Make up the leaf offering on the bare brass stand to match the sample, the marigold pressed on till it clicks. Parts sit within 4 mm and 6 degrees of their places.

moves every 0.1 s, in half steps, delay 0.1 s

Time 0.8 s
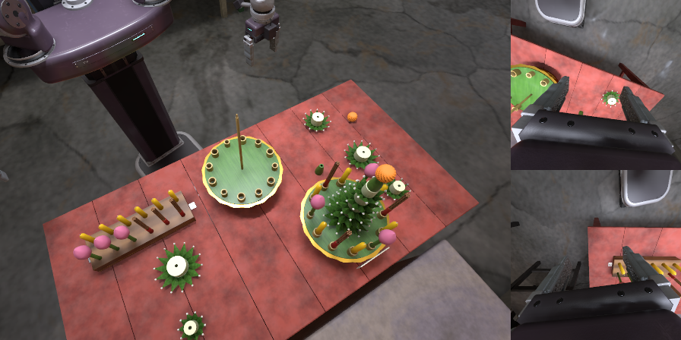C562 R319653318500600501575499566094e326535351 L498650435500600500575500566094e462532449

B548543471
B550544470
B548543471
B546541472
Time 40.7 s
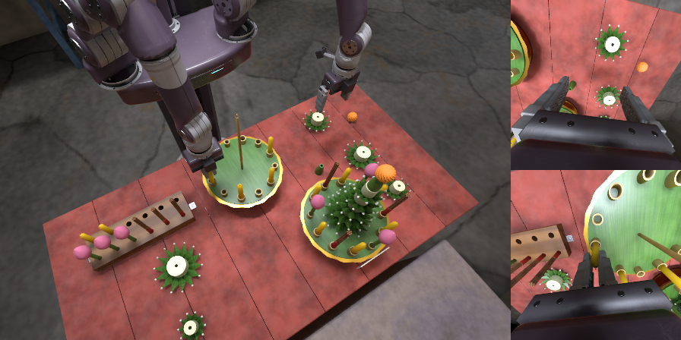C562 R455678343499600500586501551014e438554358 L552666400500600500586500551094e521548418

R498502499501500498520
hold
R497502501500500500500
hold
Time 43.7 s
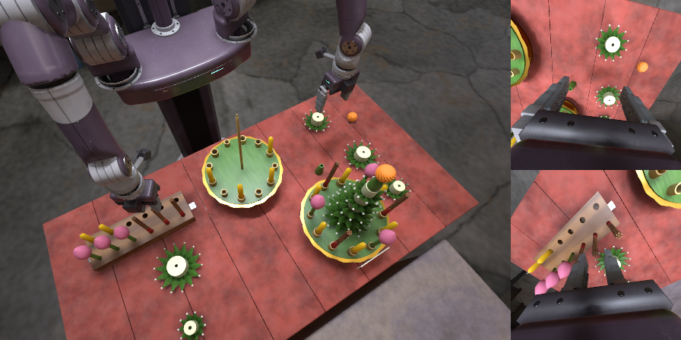C562 R419672312500600500600500501031e410552342 L552666400500600500586500551094e521548418

R496552501
R496554501
R497550501
R497536501
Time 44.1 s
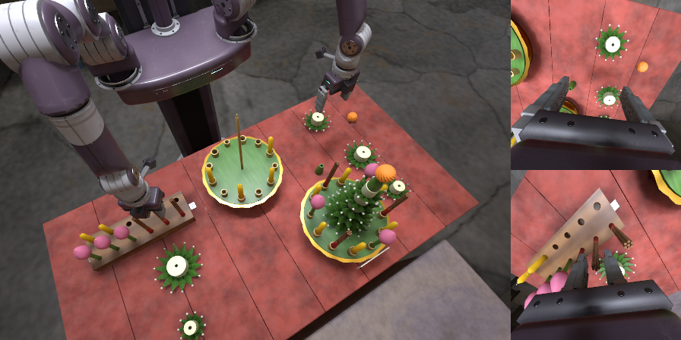C562 R418684312499600501600501501031e411560336 L552666400500600500586500551094e521548418

R497520503
hold
hold
R500498500500500500468
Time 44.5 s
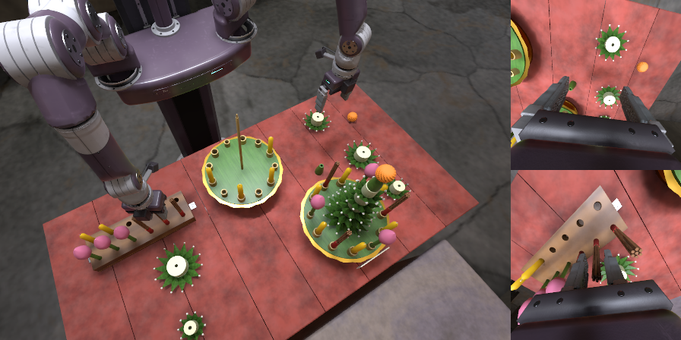C562 R418687313499600500600500501031e412564334 L552666400500600500586500551094e521548418

hold
hold
hold
R499494502
R499474502
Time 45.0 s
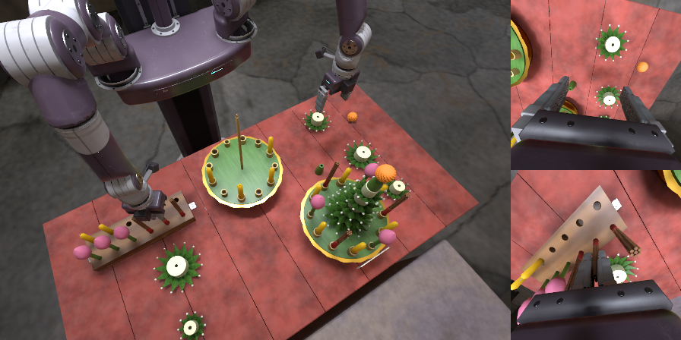C562 R418687312499600500600501501012e412564334 L552666400500600500586500551094e521548418

R497452501
R497434503
R504424501500502500500
R531426495
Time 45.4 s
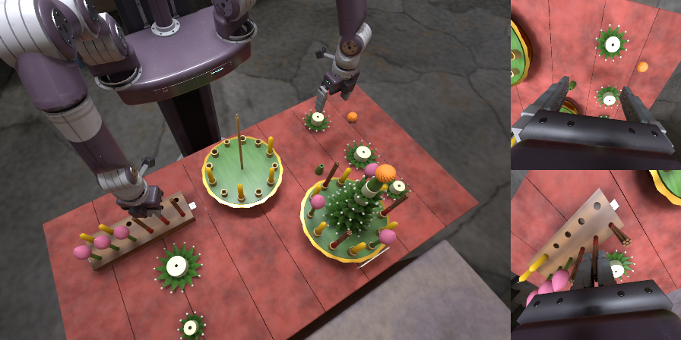C562 R418680312500600500600500501012e410557339 L552666400500600500586500551094e521548418

R562434488500502500500
R586446487501504498500
R599458491501504498500
R604470501501502498500
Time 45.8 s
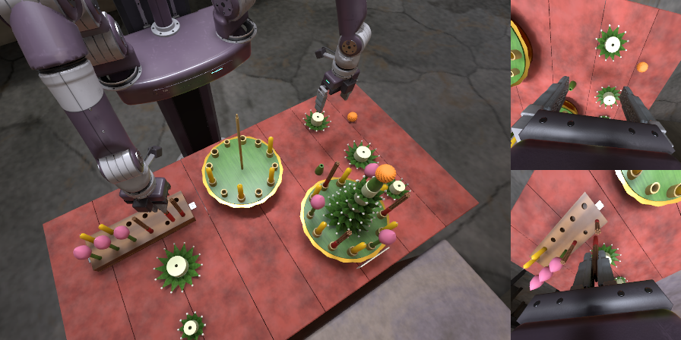C562 R427665311499600499600501499012e415549346 L552666400500600500586500551094e521548418

R606476510501502498500
R608480517
R607484521
R606486524
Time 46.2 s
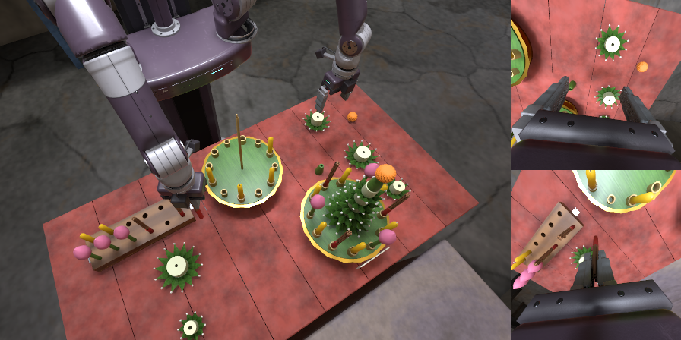C562 R453659311499600500600501497012e426550351 L552666400500600500586500551094e521548418

R606486529
R603488538
R599490545501498496500
R584492560501496496500
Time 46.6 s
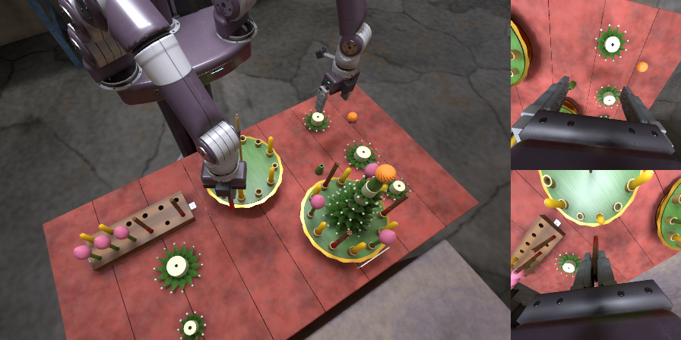C562 R473656316499600500600501497012e438554355 L552666400500600500586500551094e521548418

R568494569501496498500
R545502558501496498500
R525508541
R511508520
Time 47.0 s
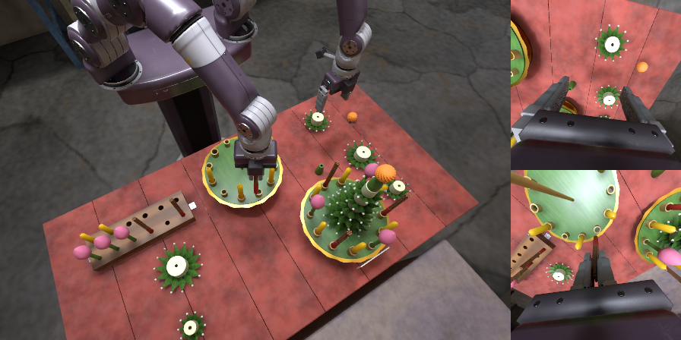C562 R491655330500600499600500500012e445556362 L552666400500600500586500551094e521548418

hold
R497498501
hold
hold
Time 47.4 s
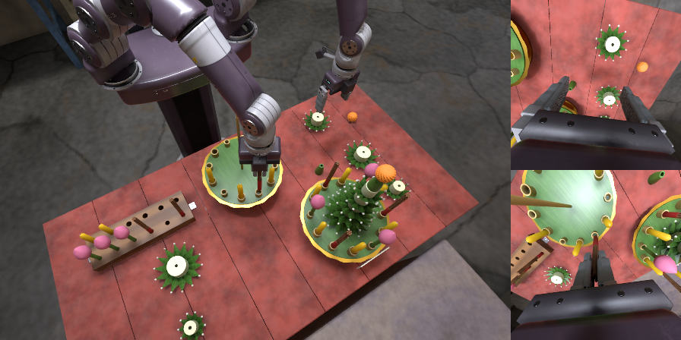C562 R492656332500600500600500500012e446556363 L552666400500600500586500551094e521548418

hold
hold
hold
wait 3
R494514500
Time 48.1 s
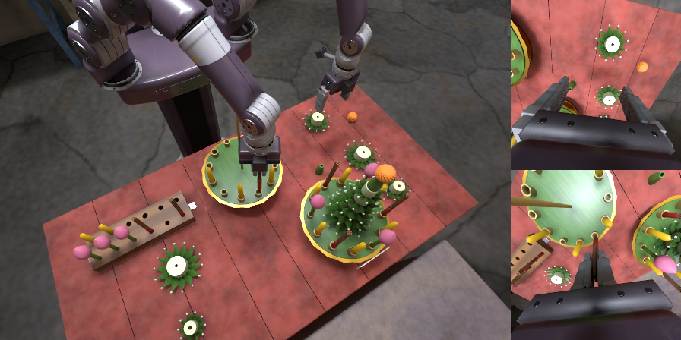C562 R492656333500600500600500500012e446556363 L552666400500600500586500551094e521548418

R492528500
R494530498
R496526499
R496526501
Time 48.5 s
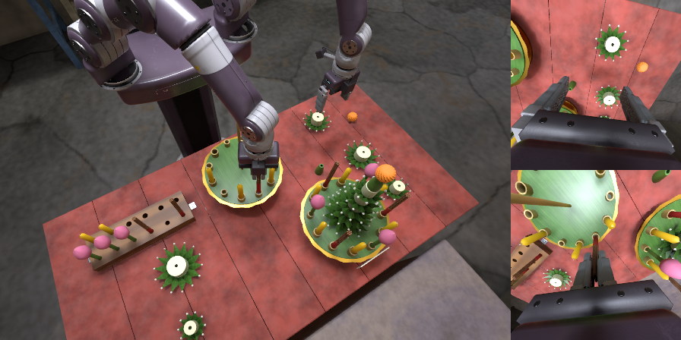C562 R492662332500600500600500500012e448559362 L552666400500600500586500551094e521548418

R497526501
R497522501
R497518501
R497508501
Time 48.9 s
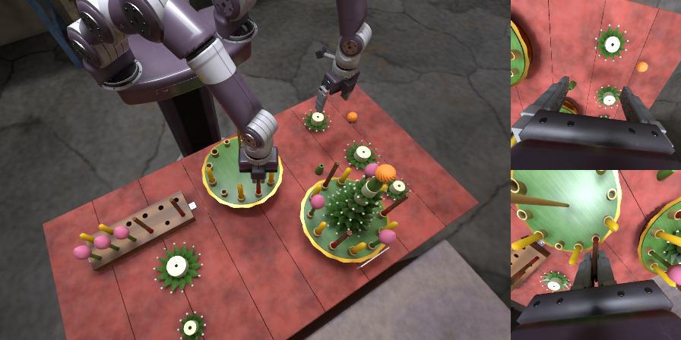C562 R492668332500600500600500500012e449562361 L552666400500600500586500551094e521548418

hold
hold
R497500501500500500519
hold
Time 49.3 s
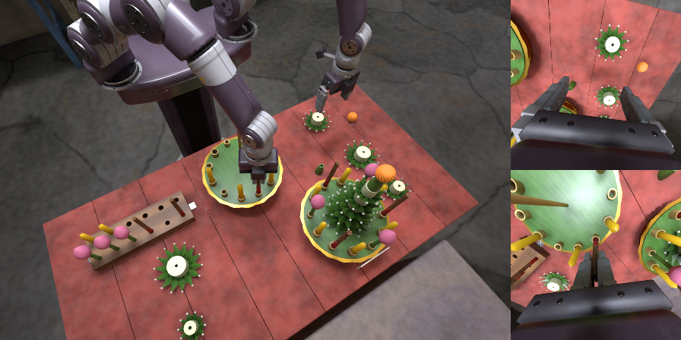C562 R492668332500600500600500500012e450563360 L552666400500600500586500551094e521548418

hold
hold
R496484501
R496462501
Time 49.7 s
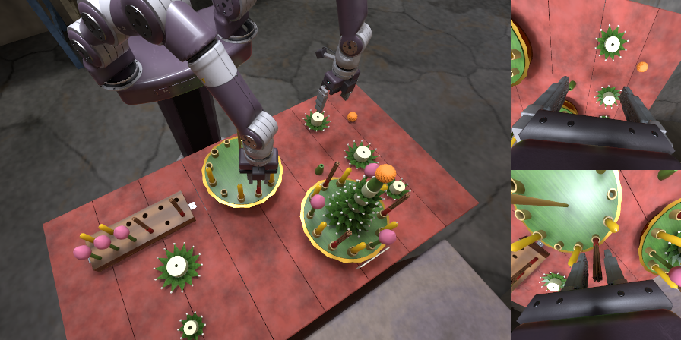C562 R492668332500600500600500500031e450563360 L552666400500600500586500551094e521548418

R497438501
R497416501
R475420492
R438446478502504501500
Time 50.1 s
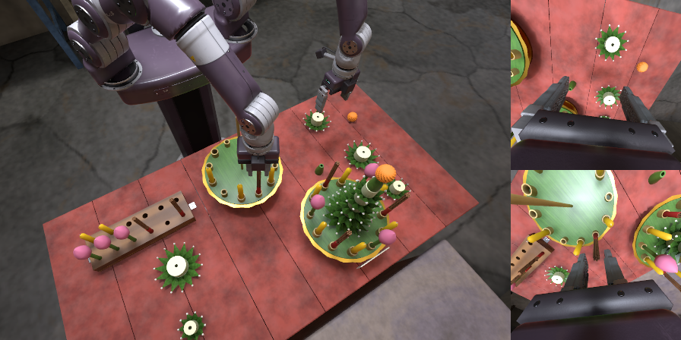C562 R491654332501600500600499500031e446556363 L552666400500600500586500551094e521548418

R409476470502508501522
R399496467502508501500
R397508466502508501500
R397516466501510503500
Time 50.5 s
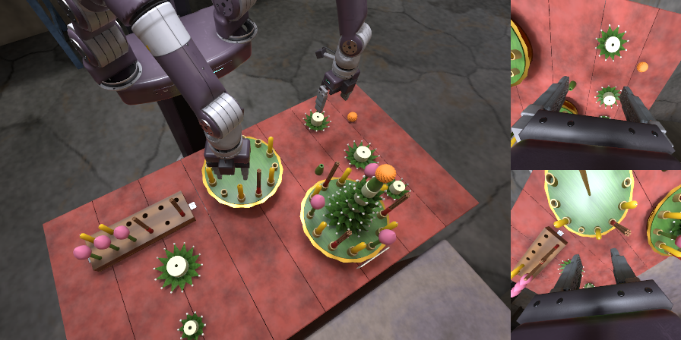C562 R473650326501600501600499495053e435547361 L552666400500600500586500551094e521548418

R399520467503512503500
R399524467504512501500
R397526466502512501500
R399526467502514501500
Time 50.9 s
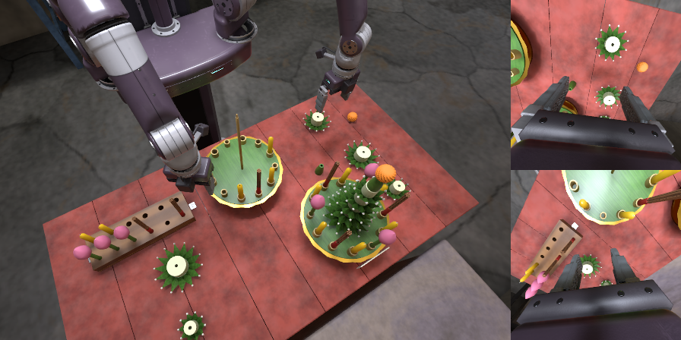C562 R452655318501600504599499487053e425546356 L552666400500600500586500551094e521548418

R399528469501516503500
R401528467499516502500
R399528467499516502500e456510459 Le500500500
R399530467497518501500
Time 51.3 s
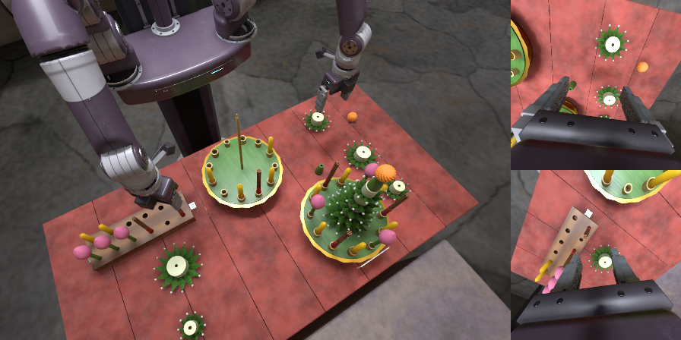C562 R431661311502600504597499475053e415547349 L552666400500600500586500551094e521548418

R401530467497520503500
R401530469497520503500
R403528470495522503500
R406530471494522505500
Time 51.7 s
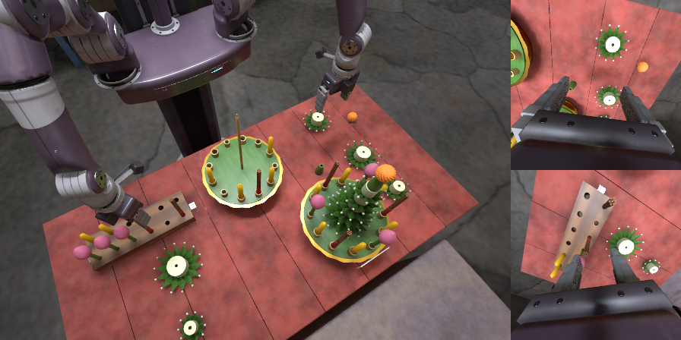C562 R410667304502600503592499461053e404551341 L552666400500600500586500551094e521548418

R422530476494518505500
R445526483497512503500
R469518490
R489506496497502501500
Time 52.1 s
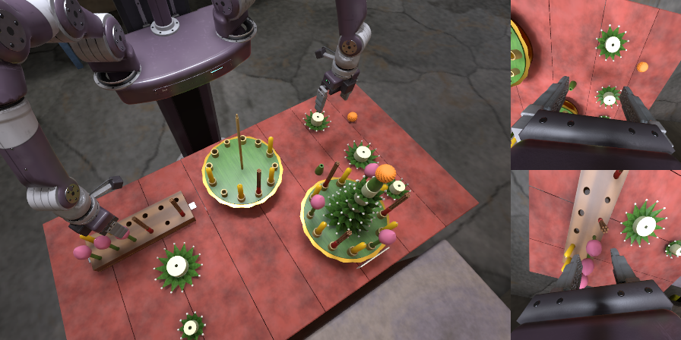C562 R395673299501600501587500451053e395556336 L552666400500600500586500551094e521548418

R496500501
hold
hold
hold
hold
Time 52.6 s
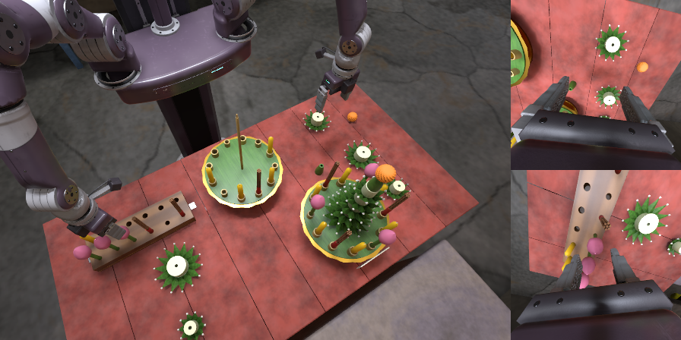C562 R394674298500600500587500451053e394557335 L552666400500600500586500551094e521548418

hold
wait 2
R499518502
R499538504
R499548504
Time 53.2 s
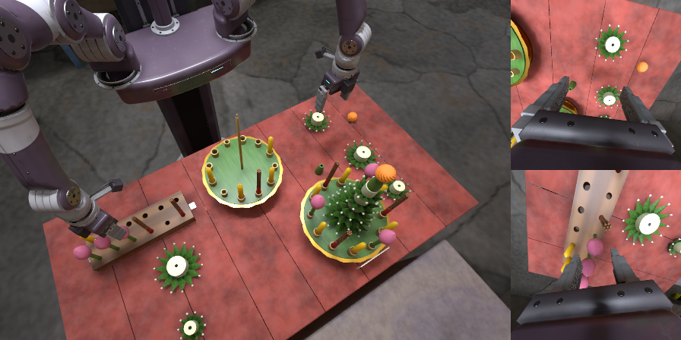C562 R394675298500600500587500451053e394558334 L552666400500600500586500551094e521548418

R499548502
R499546502
R497534501
R499518504
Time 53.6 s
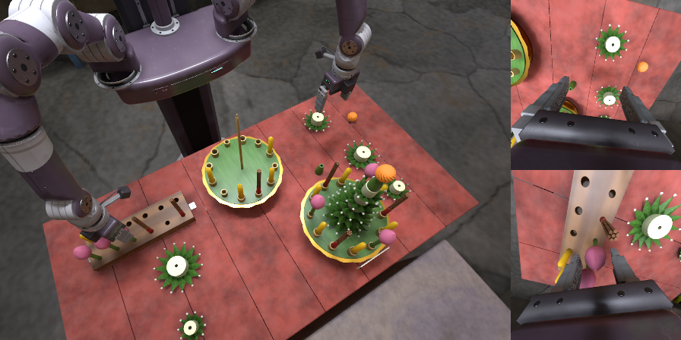C562 R394687299500600500587500451053e394566329 L552666400500600500586500551094e521548418

hold
R499498502
R499498502500500500460
R499498502500500500460
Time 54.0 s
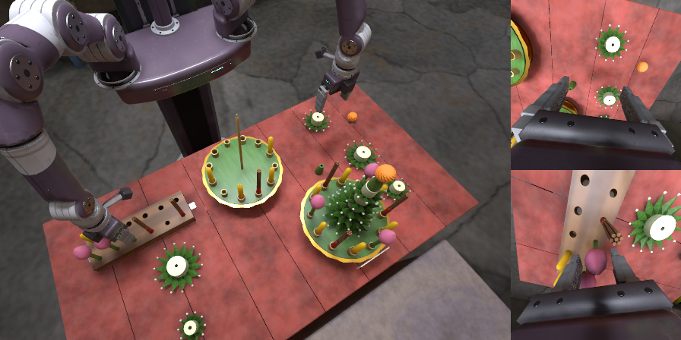C562 R394689299500600500587500451048e394568329 L552666400500600500586500551094e521548418

R499498502500500500462
hold
R499494502
R499476502
R499454502
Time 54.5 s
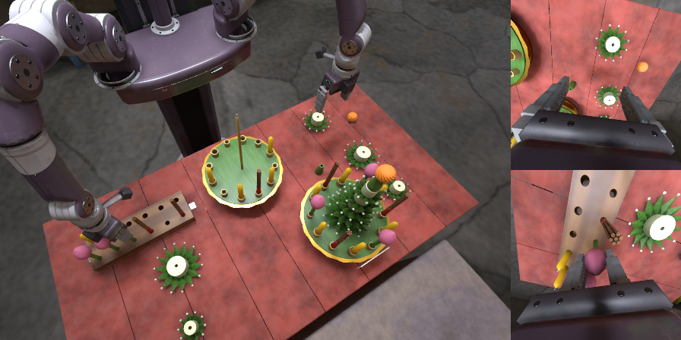C562 R394688299500600500587500451037e394568329 L552666400500600500586500551094e521548418

R499434502
R504426501500498500500
R528428496502490501500
R555434492502480501500
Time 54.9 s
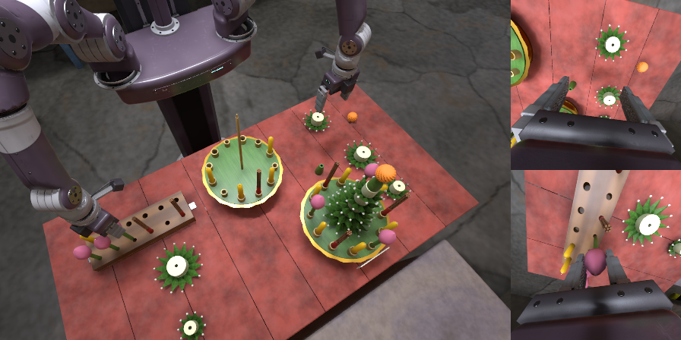C562 R395674299500600499588500452037e394558334 L552666400500600500586500551094e521548418

R578444493500472500500
R591452503501468498500
R594458521501466498500
R594460535501464498500
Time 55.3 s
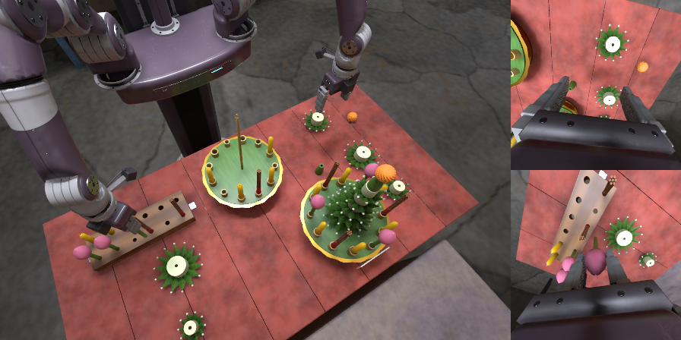C562 R413662298500600500596500471037e403551340 L552666400500600500586500551094e521548418

R590462547501464498500
R586464552503466499500
R587466556502468501500
R587466558500468500500
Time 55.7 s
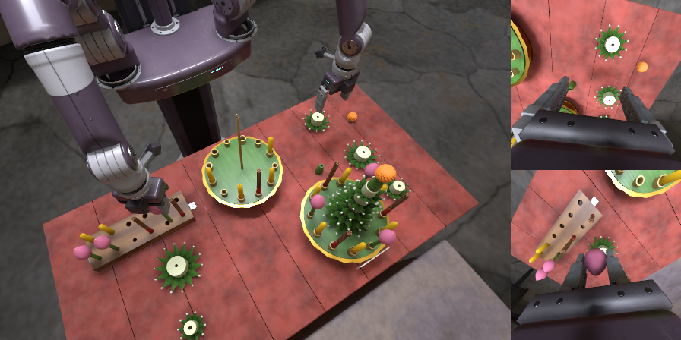C562 R432654308499600500600501496037e413545349 L552666400500600500586500551094e521548418

R583468562501468498500
R582470561503468499500
R581472563503470499500
R582474561503474499500
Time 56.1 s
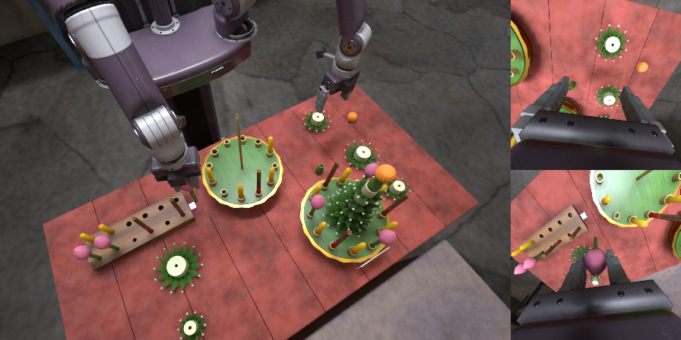C562 R450648321499600499598501520037e421541359 L552666400500600500586500551094e521548418

R583478562503476499500
R585482562501478498500
R588488561501482498500
R588494561503486499500
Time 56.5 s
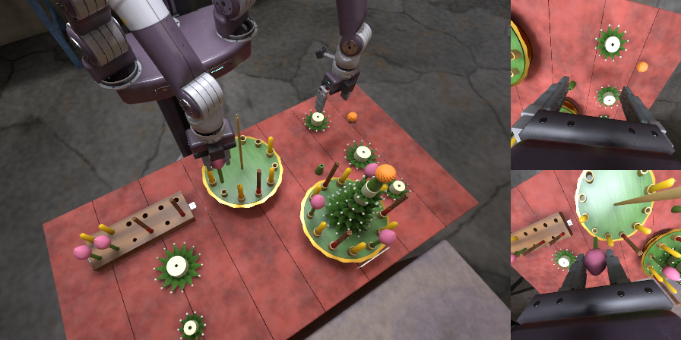C562 R466644332499600499594501535037e428540367 L552666400500600500586500551094e521548418

R588502559
R587510556501496496500
R588520555501502496500
R585528551501506498500
